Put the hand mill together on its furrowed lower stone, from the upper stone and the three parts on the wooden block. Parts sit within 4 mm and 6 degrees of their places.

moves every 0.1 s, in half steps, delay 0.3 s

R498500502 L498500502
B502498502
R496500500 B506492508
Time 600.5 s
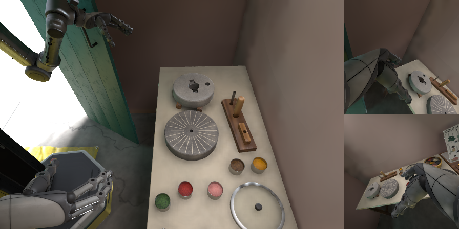C551 R450603294514553583595515474104t509490633i525612635m507613635r489613631e349609219 L446614444571560463459492409104t509510633i525388635m507387635r489387631e342649442

B512484516
B519476523
B525469530
R502502498 B530462537
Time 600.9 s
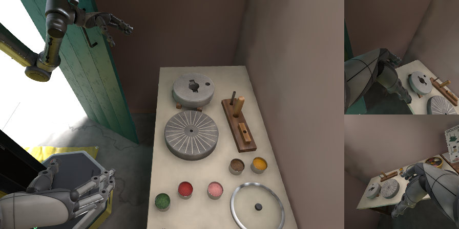C551 R452602295513554583596515476104t509490633i525612635m507613635r489613631e352609218 L446614445571560464461492408104t509510633i525388635m507387635r489387631e342649441

B534457542
B538453546
L496500498 B542450550
B544447553
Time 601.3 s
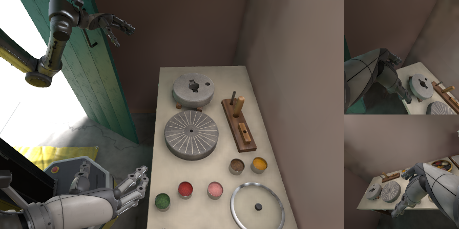C551 R471603295504553584598516485104t509490633i525612635m507613635r489613631e375609210 L451614444574560471470492405104t509510633i525388635m507387635r489387631e346649431

L500502500 B544446553
B544447553
B543449552
B540451549
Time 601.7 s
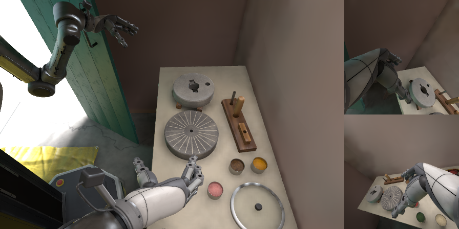C551 R499603299492553584599516500104t509490633i525612635m507613635r489613631e416609201 L456614443578560483484492402104t509510633i525388635m507387635r489387631e355649416

B537454545
B534459541
B529465535
B522471528
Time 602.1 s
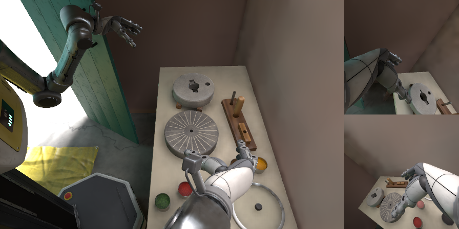C551 R526603307479553582598516515104t509490633i525612635m507613635r489613631e460609198 L462614443579560495499492400104t509510633i525388635m507387635r489387631e366649401

B516478521
B510487513
B504495506
hold
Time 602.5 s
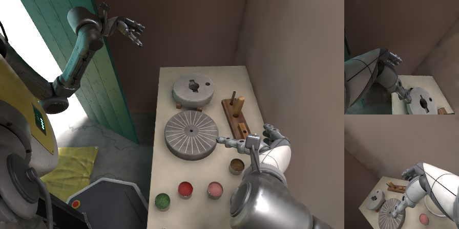C551 R541603315472553580596516524104t509490633i525612635m507613635r489613631e490609200 L466614444580561502508492401104t509510633i525388635m507387635r489387631e375649392

hold
hold
hold
hold
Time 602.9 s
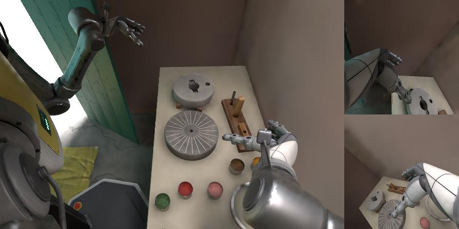C551 R545603317470553579595516526104t509490633i525612635m507613635r489613631e497609202 L466614445580560504511492401104t509510633i525388635m507387635r489387631e378649390

hold
hold
hold
Lm500501500
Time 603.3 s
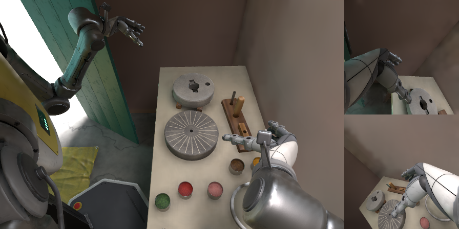C551 R545603317470553579595516526104t509490633i525612635m507613635r489613631e497609202 L466614444580561504511492401104t509510633i525388635m507387635r489387631e378649390

Li497500500m499516499r500509501
Li494500500m498543486r499540495
Li493500500m499559461r500566467
Li494500500m501547449r500557446
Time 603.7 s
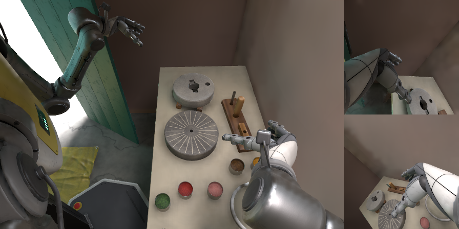C551 R545603317470553579595516526104t509490633i525612635m507613635r489613631e497609202 L466614444580560504511492401104t509510633i525388635m506388635r489387631e378649390

Lm502522460r502529451
Lm501505481r501506473
Lr501502491
Lr500499494
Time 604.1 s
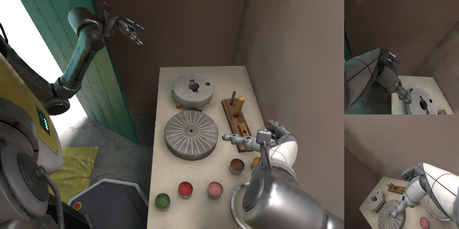C551 R545603317470553579595516526104t509490633i525612635m507613635r489613631e497609202 L466614444580560504511492401076t509510633i518388634m505448600r488452602e378649390

Lm500500499
L502502498t501496501i500507502
L518510494500504500500t501492501i500511502
L540518488502508502500t502490501i500513501
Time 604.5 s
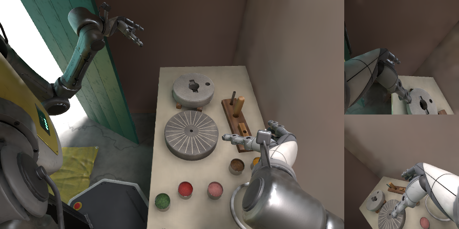C551 R545603317470553579595516526104t509490633i525612635m507613635r489613631e497609202 L466614444580560504511492401074t509510633i516388634m506453581r489457572e378649390

L564528481502512504500t502489500i500511500
L580536475502514504500t502491499i500509499
L590542471504516504500t502491500i500509500e534498500
L594544469504518504500t502491500i500510500e526492520
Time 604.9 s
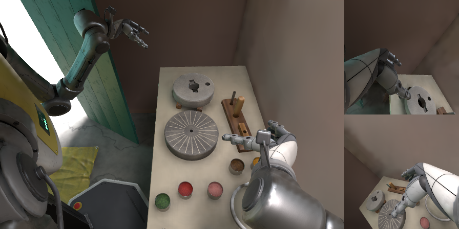C551 R545603317470553579595516526104t509490633i525612635m507613635r489613631e497609202 L471616443579561502508493401061t510503634i516399636m507453580r489456571e380649390

L594544469504518506500t502490500i500511500e524486538
L594544471504518506500t502490500i500511500e534486532
L594544471502518504500t502490500i500511500e546490516
L594542469502516504500t501492500i500505500e552490507
